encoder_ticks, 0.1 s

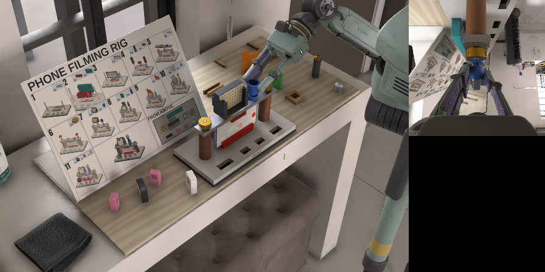R joints 76 65 -65 134 -57 75 -32, 541 112 176, -3 87 -49, -100 -3 1, 30. Torso joints 612. Base. Camera -235 953 1039, 56 -48 -68, -65 -76 0
2907,2787,1313,3576,1398,2897,1679,30,612,0,0,2048

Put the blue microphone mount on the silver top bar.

2910,2783,1307,3578,1394,2897,1676,21,612,0,0,2048
